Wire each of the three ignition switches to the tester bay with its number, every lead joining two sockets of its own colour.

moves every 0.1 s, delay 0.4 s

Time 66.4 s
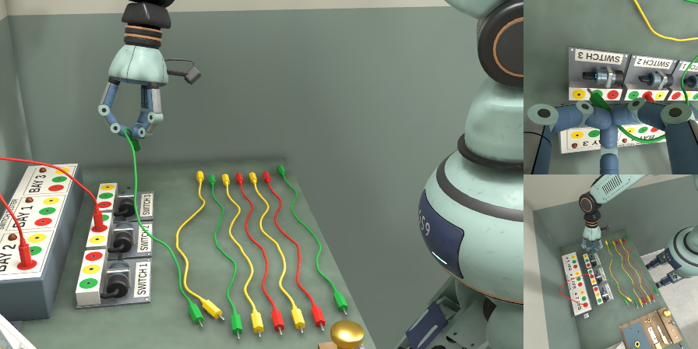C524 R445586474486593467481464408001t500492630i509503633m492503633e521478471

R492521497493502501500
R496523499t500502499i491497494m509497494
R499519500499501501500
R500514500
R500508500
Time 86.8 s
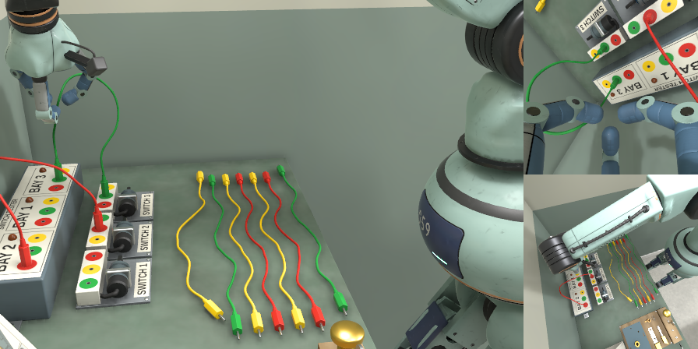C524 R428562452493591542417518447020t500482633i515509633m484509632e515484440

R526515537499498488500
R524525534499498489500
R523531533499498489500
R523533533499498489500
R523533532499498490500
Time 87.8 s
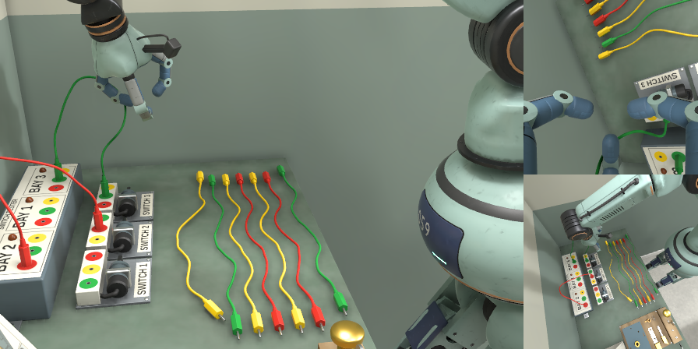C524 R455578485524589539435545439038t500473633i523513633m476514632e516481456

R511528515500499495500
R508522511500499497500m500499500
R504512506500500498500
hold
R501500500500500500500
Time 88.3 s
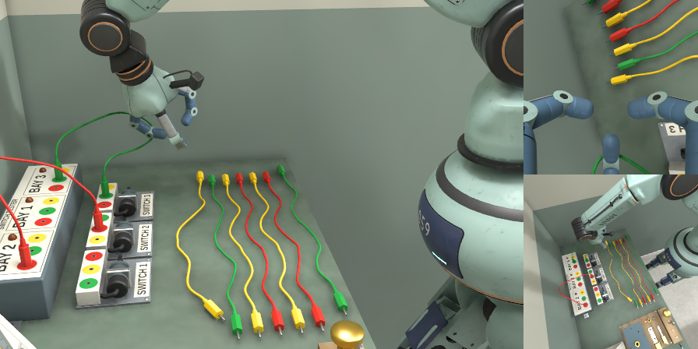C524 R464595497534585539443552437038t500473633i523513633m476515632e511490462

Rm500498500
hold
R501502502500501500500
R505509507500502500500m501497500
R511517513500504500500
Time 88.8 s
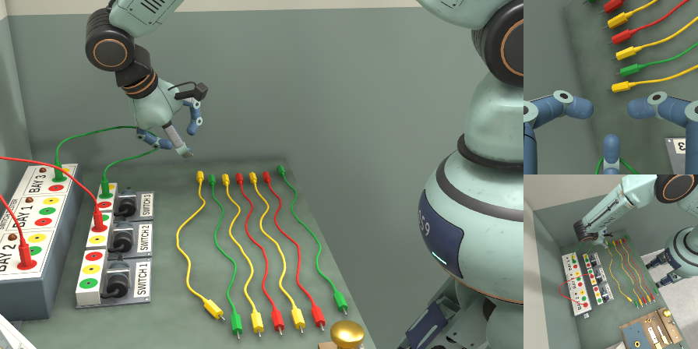C524 R465598499535585540444553437038t500473633i523513633m476515632e510491463

R515523517500505500500
R518527520500506500500
R517526519500506500500m498489500
R516524516m500484500
R515520514m501478500
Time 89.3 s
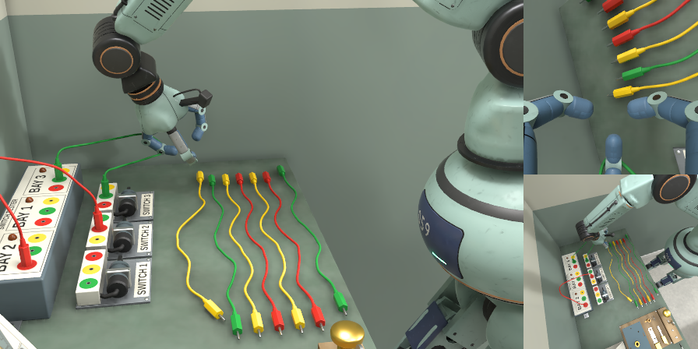C524 R468605502536585538441553438040t500473632i523513633m478521633e509494465

R513516513m502473499
R512513512500504497500m503470498
R500507504499498499500m501493499
R494502497500491499500m500505500
R492500496500487499500t500505500i495498500m507503501
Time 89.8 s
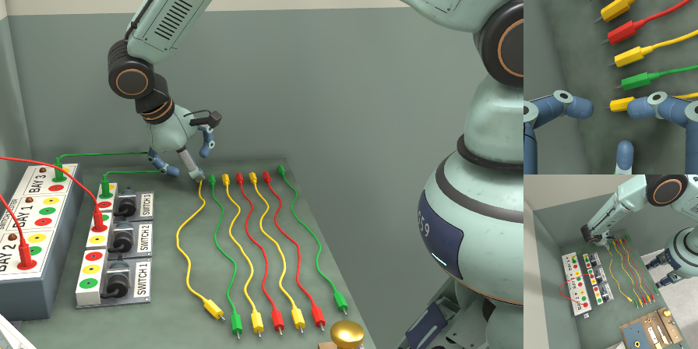C524 R472614507536585539441553439039t500473632i523512632m476516633e507498468

R493499497500484500500m506501501
R493499497500483500500t500505500
R493500496500483500500t500504500i496497500m503500500
R493500496500483500500t500503500
R494500495500483500500t500501500i499500500m501500500
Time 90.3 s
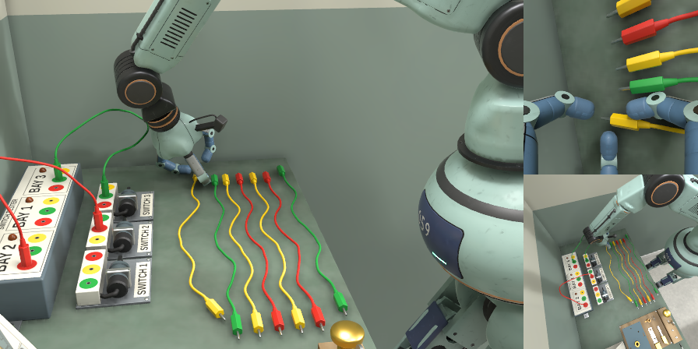C524 R470616507529585544454553429029t500476633i520512633m482509633e507498467

R495501495500483501500t500501499i497499498m503498498
R496501495500483501500t500504498i494497496m506496496
R497501496500483500500t500501499i498499499m501499499
R498500496500483500500t500503499i497498499m503498499
R500500496500483500500t500500501i502501502m497502502
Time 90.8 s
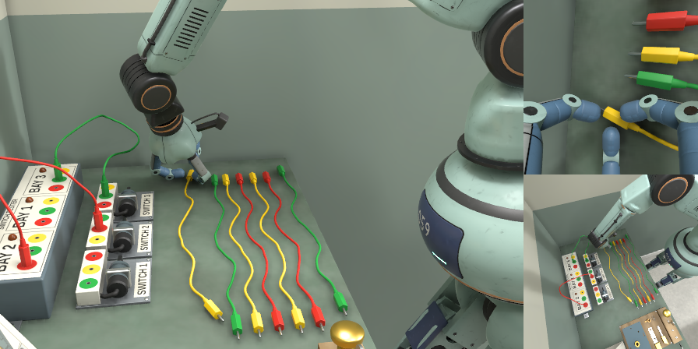C524 R466616505513585551479553418021t500480632i516509632m485509632e509494463

R500500496500485500500i502502502m497503502
R500500496500488500500t500497501i504503502m495504502
R501501493500493500500i502502501m497502501
R502502490
R502501493
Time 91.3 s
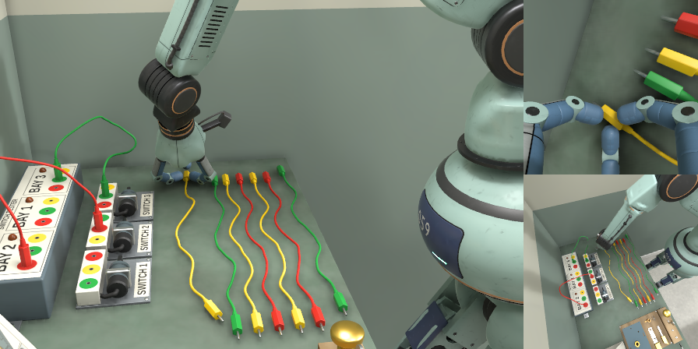C524 R464616503495585553507553416019t500483632i515509632m485509632e511489461

hold
Rm500501500
hold
Rt500505501i496497500m505498500
R500502503
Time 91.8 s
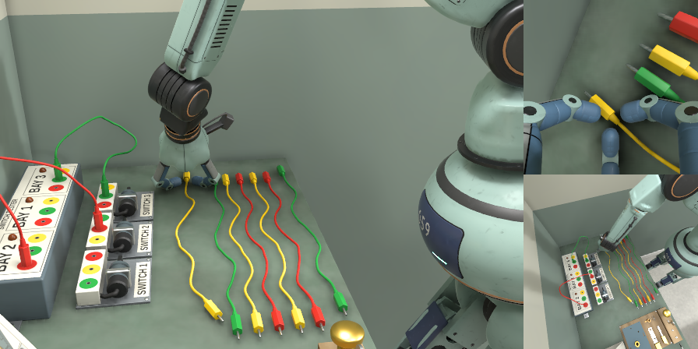C524 R465616500493585553511553416023t500480632i517510633m483510633e512488460

R500503505t500505500i495497500m504498500
R500502504t500504500i495498500m504498500
R500503502t500499500i495498500m504498500
Ri495497500m504498500
Rt500501500i498499498m502499499
R500503501t500504498i495499496m504498496
hold
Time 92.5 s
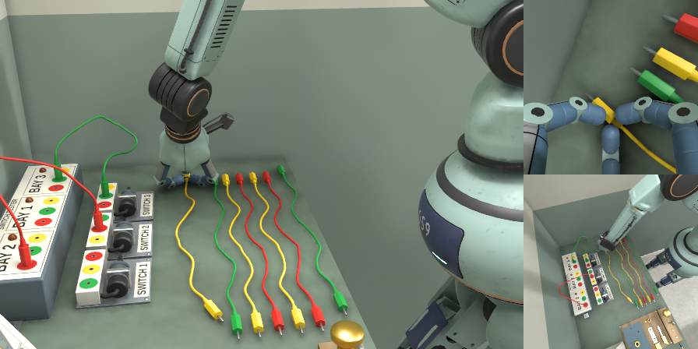C524 R465617501493585553511553416010t500486632i511506633m489506633e511488461

R500500501t500503499
R500495501m505498496
R500486501t500502500i495497497m505498497
R501480500t500502499i495497497m506498497
R500485499t500503499i494497496m506497497
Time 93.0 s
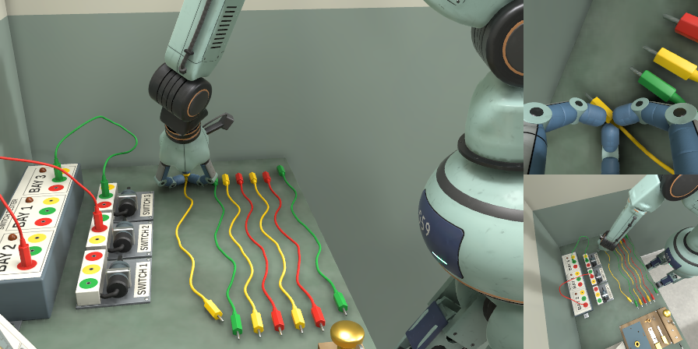C524 R465617501493585553511553416007t500488630i509505632m490505632e511488461

hold
R500500500m506497496
Rt500502500i493498496m507498496
Ri493498496
R500500500m507498496
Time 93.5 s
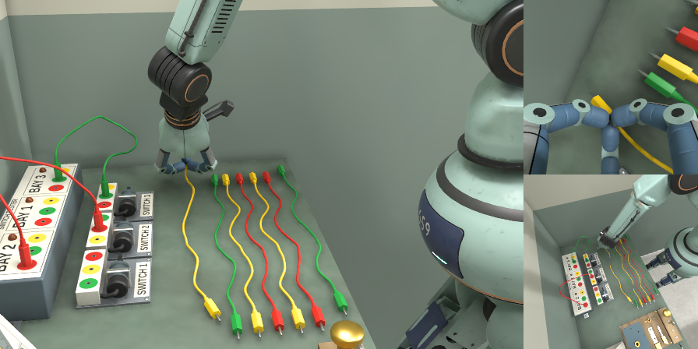C524 R465610501493585553511553416004t500490630i509504632m491504632e515484460

R498497499498502501500i492497496
R496492497495504502500
R494486496491505503500
R493482494488507504500t500502500m508497496
R492480493486509504500
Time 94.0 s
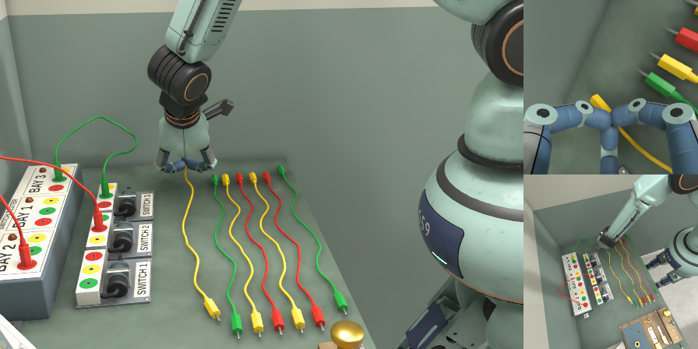C524 R465610501494585552510553416002t500492630i509503632m491503632e515483460

R491478493486510505500i492497495m508497495
R490478493485510505500t500503499i491497494m509497494
R491480492485509505500
R489481492485510505500
R489485491486510505500
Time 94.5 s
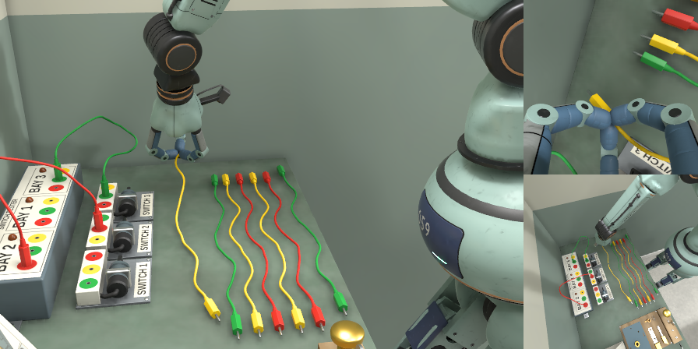C524 R461602497494593535495535406001t500492630i508503633m491503633e521476463

R487488490486509505500
R486490489485509505500
R486491488485510505500
R487491489485510505500t500503498i490496493m510496493
R487492489485509505500t500503499i491496494m509497494
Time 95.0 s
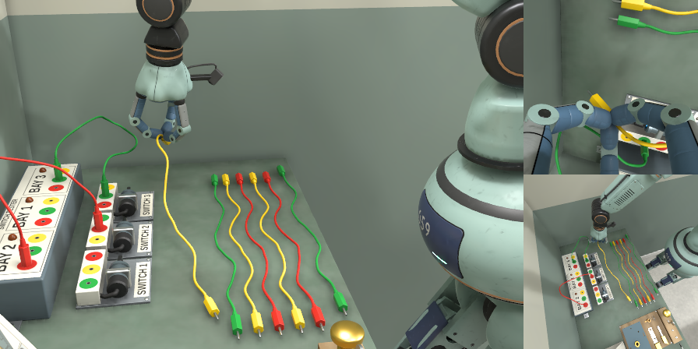C524 R455592492489599511476508403001t500492631i508503633m491503633e525473467

R486493489485509506500
R485496490485510505500t500504498i489496493m510496493
R484499491486510505500i488495491m511495492
R482502492485509505500i489495493m511496493
R482504493485509506500t500505497i488495491m512495491
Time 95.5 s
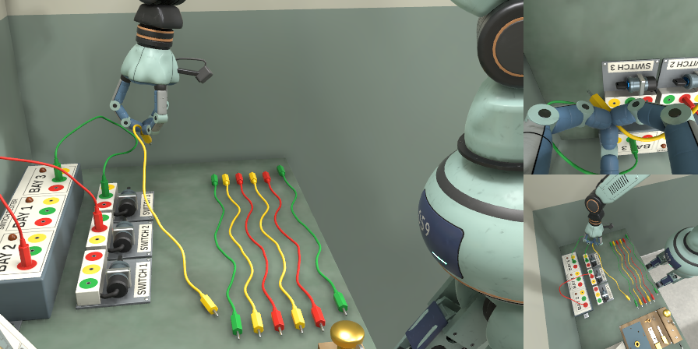C524 R448587485480597486460478411001t500492631i508503633m491503633e525474470

R483508494487509505500
R485512495489508504500
R489518496491506503500t500503498i490496493m509496493
R494522498495503502500
R498522499
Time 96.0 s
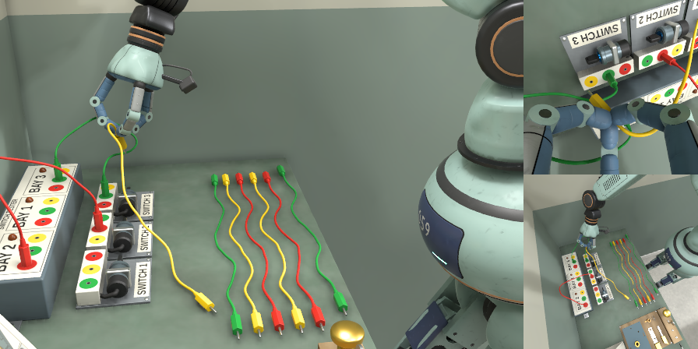C524 R438587479467588465448452429001t500493631i508503634m491503633e521479475

R500518499499500501500
R500512499
hold
hold
hold
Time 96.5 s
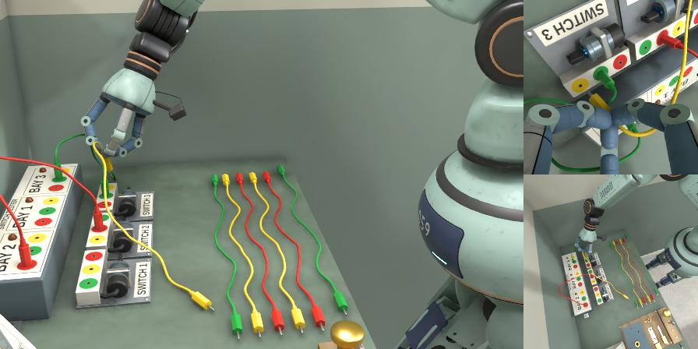C524 R434597477461582458445443439001t500493631i508503634m491503633e516487478

R497502502
R494504504
R494505503500501499500
R495503501
R496503500500500500500
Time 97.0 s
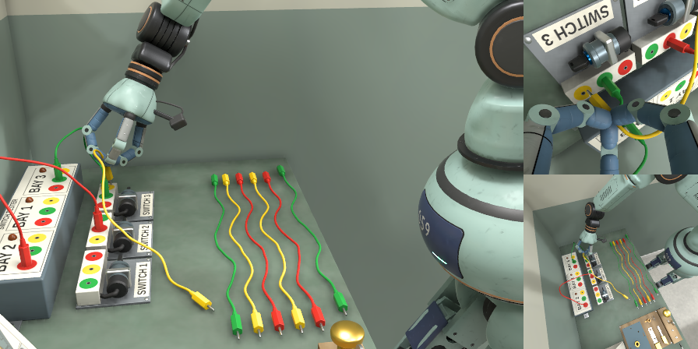C524 R434599477461582458446442439001t500493631i508503634m491503633e515488478

R496504500
R498503500501500499500
R501502501503500498500
R503502502505500495500t500504498m510496493
R505502503507500492500i489495492m511495492
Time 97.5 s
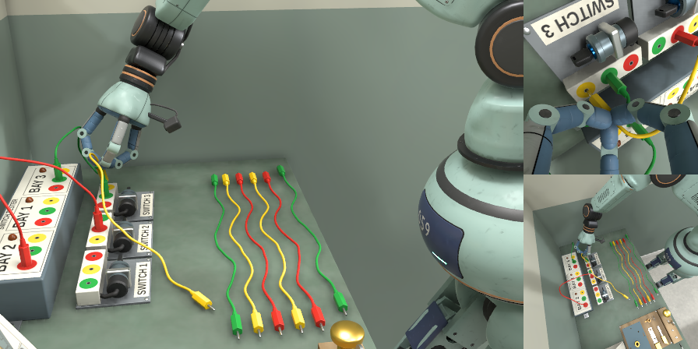C524 R431601478461582458445443439001t500493631i508503634m491503633e513492479

R504502503508500493500t500505497i488494491m512495491
R503503503506500495500
hold
R502504501501500498500
hold
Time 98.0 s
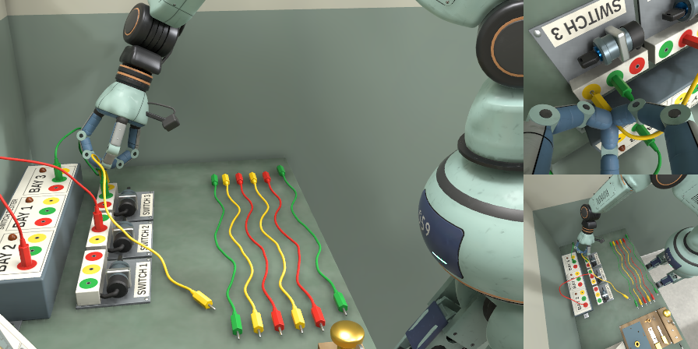C524 R432602479468588465441453435001t500493631i508504634m491504633e513490476

R500502500
hold
R501503500t500506496i485493489m515493489
R501507500t500507495i485493488
R500511500
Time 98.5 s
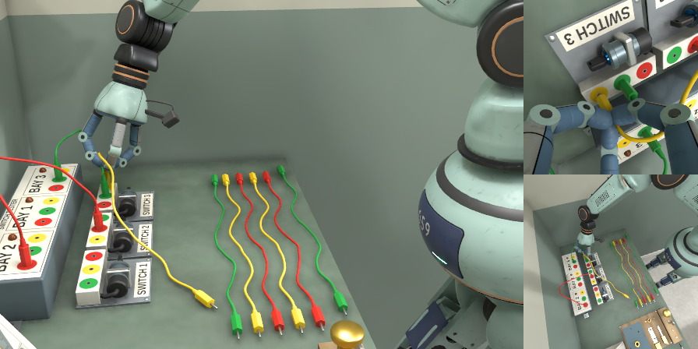C524 R433602480472591469439458433001t500493631i508503634m491503633e513490476

R500513499m515493488
R500514499
R501513499
R501512499
R500510499
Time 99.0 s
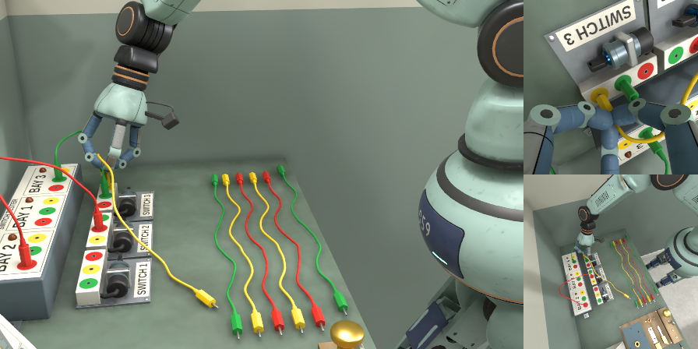C524 R432603480471590469439457433001t500494630i508504633m491504633e512491476

R499510500
hold
hold
R499505499m515492489
R499500499t500503498i488493491m512494491
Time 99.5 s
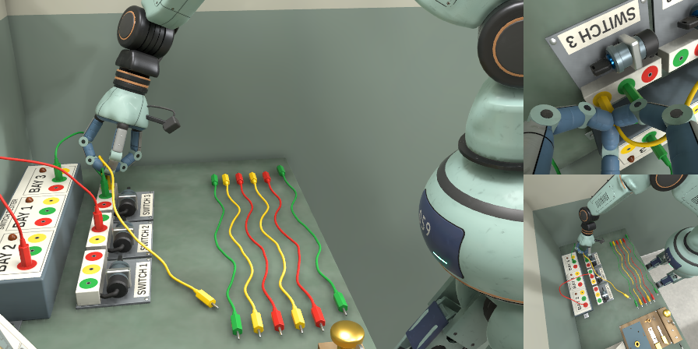C524 R433605480471590469439457433001t500494630i509505633m491505633e512492476

R499499499t500496501i497498496m504499496
R499497500t500491502i504503499m496503499
R502491502t500490503i506505500m495505500
R505483505i506506501m494505501
R510473510i504503501m497503501
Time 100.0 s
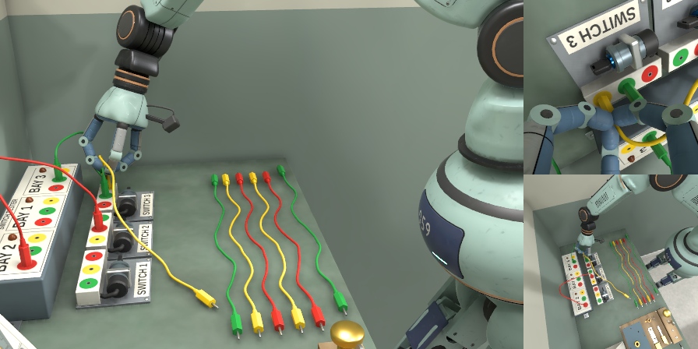C524 R433604480472591469439458433001t500494630i509504633m491504633e512492476

R512465513i501501500m499501500
R508464509500500500500
R503467503i499499500
R500462500
R500452499
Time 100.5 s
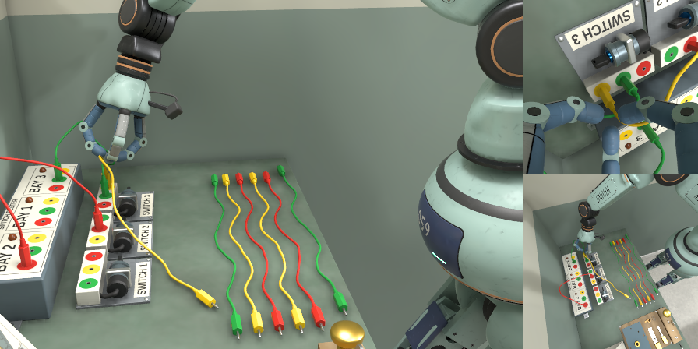C524 R435595484472591469439458433018t500483633i515509633m486509633e518484476

R501449498
R502452495500499499500
R507462485499496496500
R512473474498494494500
R517485463498493493500
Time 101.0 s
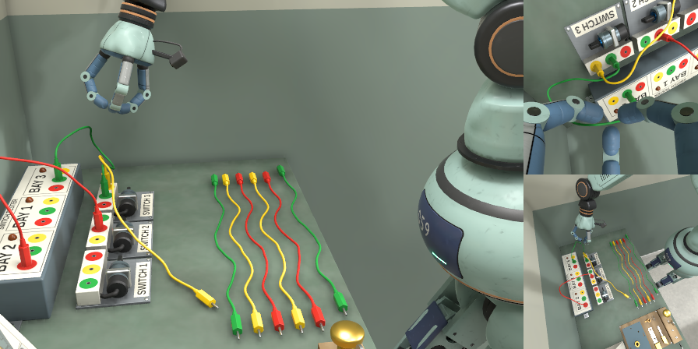C524 R437569485471591469439458433017t500483633i514508633m486509632e526473474

R521496457497491491500
R522506456497490490500
R521515458497491491500
R520523459497491491500
R520528460498491491500
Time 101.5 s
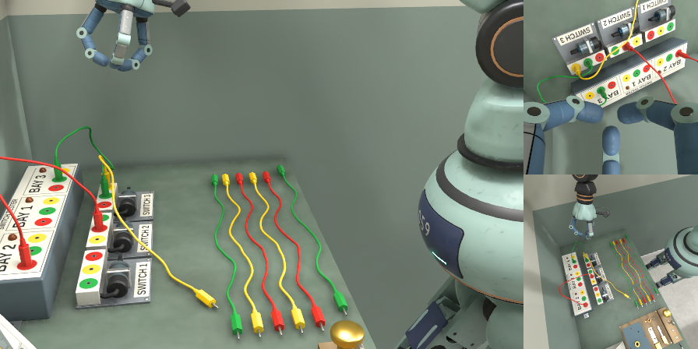C524 R444557472483592465442462428017t500483633i514508633m486509632e531467467

R519530460498492492500
R519530460497492492500
R520530461497492492500
R519531461498492492500
R517531464498492492500
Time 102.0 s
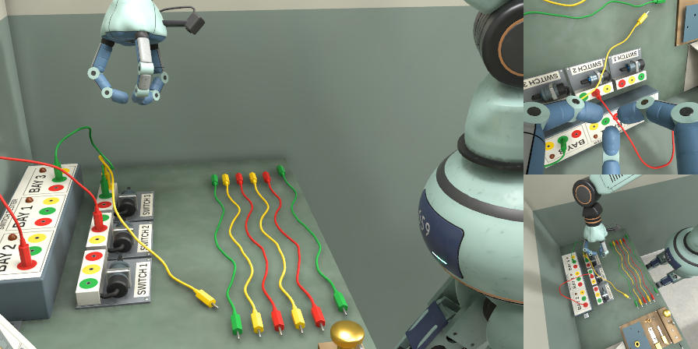C524 R456567449505592461449468420017t500483633i514508633m486509632e528469459

R516532467498493493500
R514533472498494494500
R513532476498495495500
R510528481499496496500
R507521486499497498500
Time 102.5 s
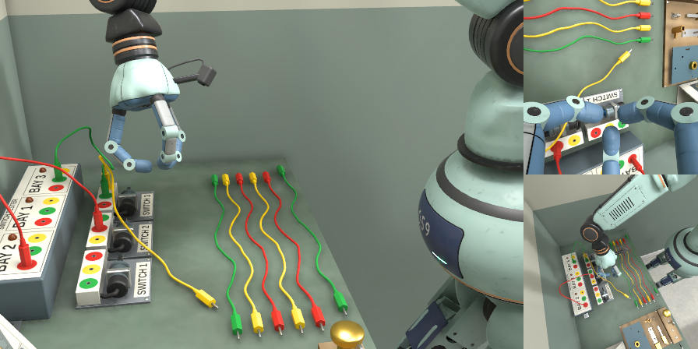C524 R468584428525588459457472414017t500483633i514508633m486509632e520477452

R504511492499499499500
hold
hold
hold
R505510494
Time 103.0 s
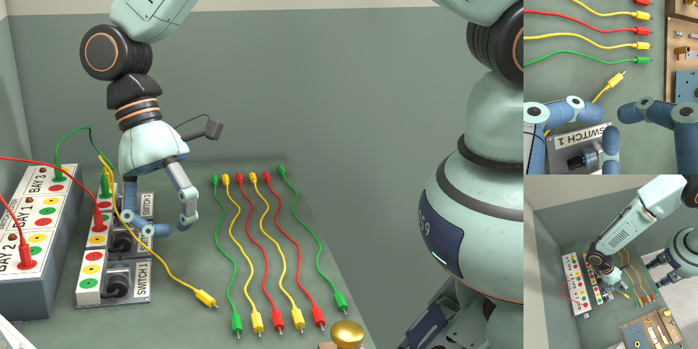C524 R474599417534585460462474411017t500483633i514508633m486509632e514485447

R510521488500499500500
R513528484
R513528484
R510524489
R506518494
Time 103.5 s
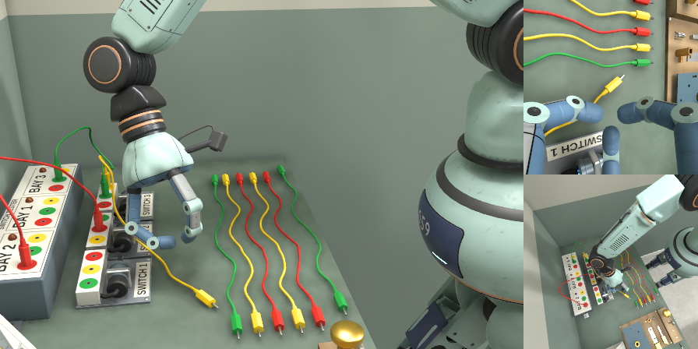C524 R476604415535585460462473411017t500483633i514508633m486509632e513486445

R502513498
R500509500
R500504500500499500500
hold
hold
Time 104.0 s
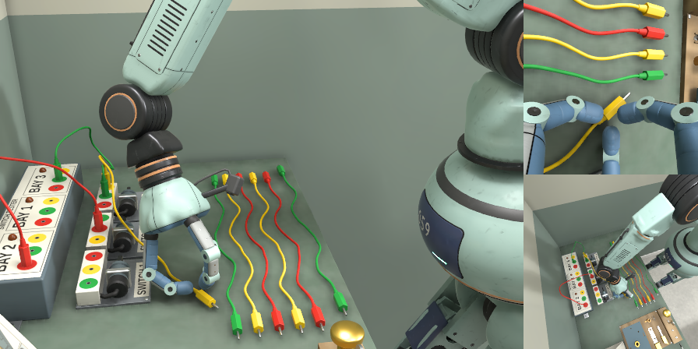C524 R481615410535585460462473411017t500483633i514508633m486509632e509492442

hold
R500501500t500505500i496497500m504497500
R500502500
R500502500t500505500i495497500m504497500
R500503500t500505500i500501500m504497500
Rt500501499i498499499m502499499
Rt500503497i495497497m505497496
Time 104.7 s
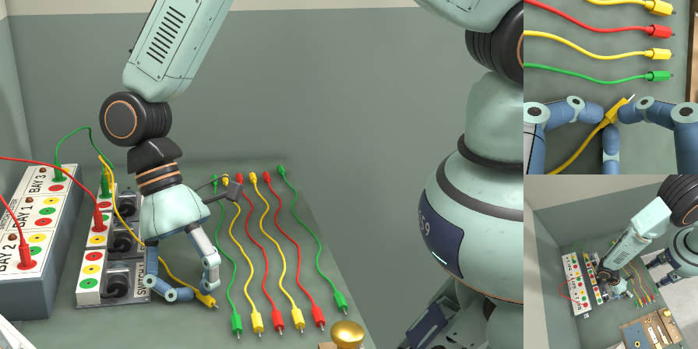C524 R481616410535585460463473411011t500487633i512507633m488507633e509493442

R501500499
R501495500
R500486500i497498499
R500479500t500504497m506497496
R500486500i497498499
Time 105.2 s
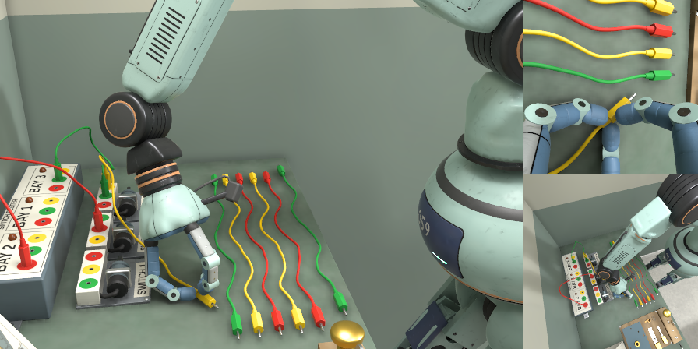C524 R481617410535585460463473411009t500488633i511506631m489506633e509493442

R500495500t500504497i496498498m505496496
Rt500504498i496498498m505496496
hold
Rt500505498m506496496
R498497501501500501500
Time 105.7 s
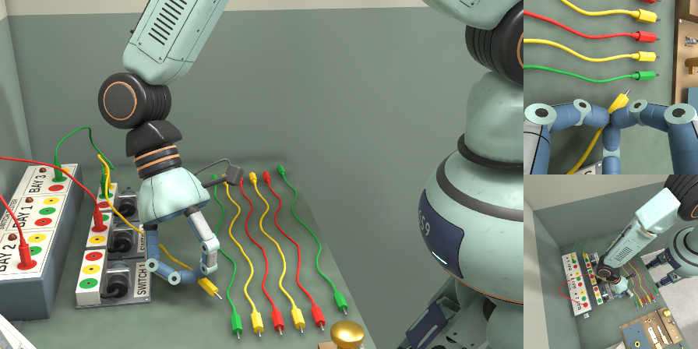C524 R481610410535585460463474411002t500490631i506503629m492506632e512489442

R495486505503501503500m506495496
R491473509505501504500
R488462514507500506500
R485455516508500508500
R485453517509500508500t500505497i496498498m507494495
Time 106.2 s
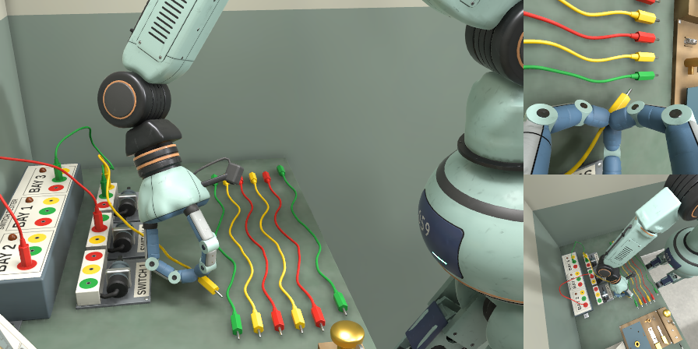C524 R480609410534586461463474411001t500491632i506503629m492506632e513486442

R484451517509500508500m506495495
R483451517509501508500m507494494
R483453518510501508500t500507496i495497497m508493494
R481459521510500509500t500507495i494496495m509493492
R477466524510500509500t500508495i493496495m510493492
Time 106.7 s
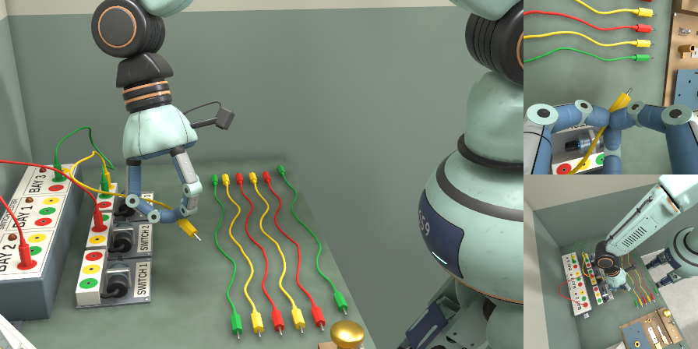C524 R473586418522594473466482408001t500491632i506503630m492506633e526471444

R472476529510501509500t500507495i494496496m509493492
R468484533510501509500
R466488537511500510500t500508495m510492492
R465491538512500511500i493496495
R465494538512501511500
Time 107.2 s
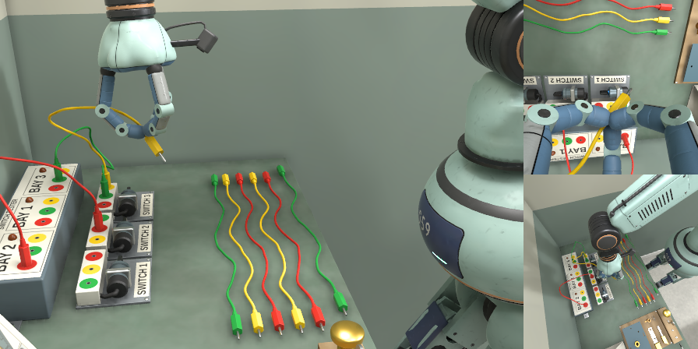C524 R459563432503600492466493406001t500491633i505503630m492506633e535463446

R465498538511501510500
R465502538511500510500
R465505538511500510500
R466508537511501510500
R468514536511501511500
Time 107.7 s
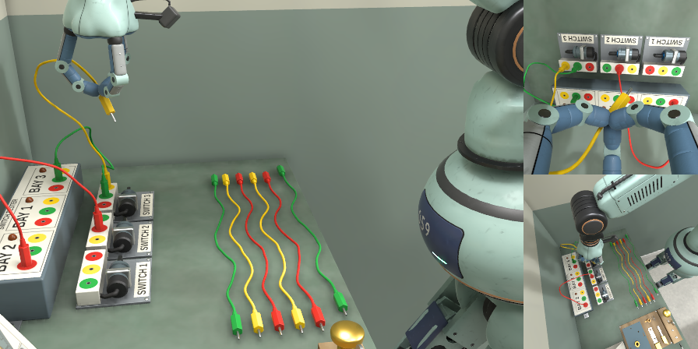C524 R441558451486598510466505406001t500491633i505503630m492506633e530467449

R474525531510500510500
R482535525509500509500
R488543520508500508500
R493545514507500507500
R497544508
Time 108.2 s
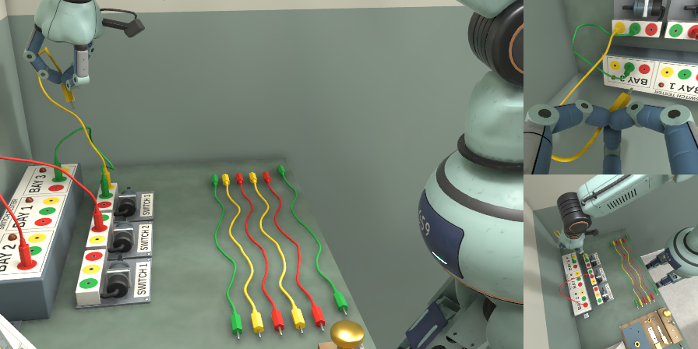C524 R420564473467589530462517409001t500491633i505503630m492506633e521475453

R499536503502500502500
R500525501t500507495i495497496m508493493
R501516499t500506496i496497497m507494494
R501508499
hold
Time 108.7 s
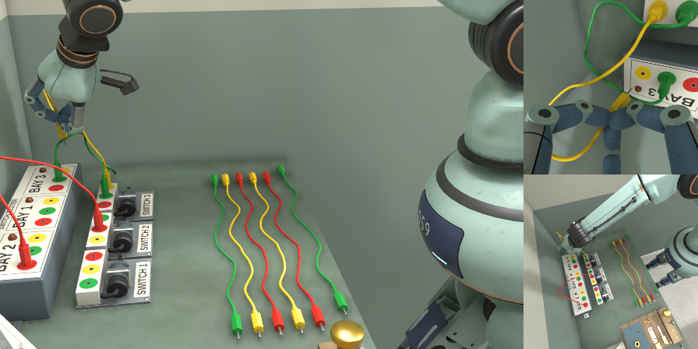C524 R416584480459582539460522411001t500491633i505503630m492506633e513485454

hold
R497501499
R494503498
R493504498
R494504499
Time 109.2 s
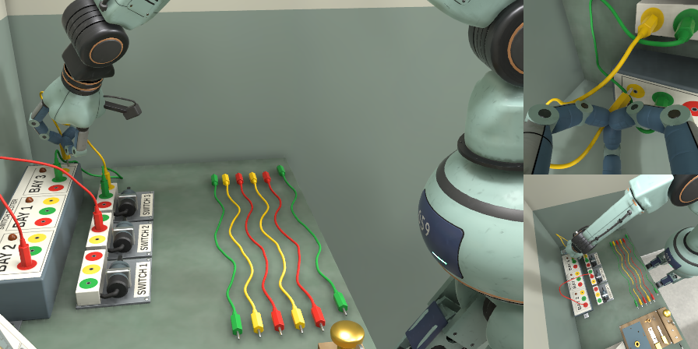C524 R416590480458582539460522411001t500491633i505503630m492506633e512487453

R495504500
R497503500
R499502500499500500500
R501502499497500498500
R503501498494500495500
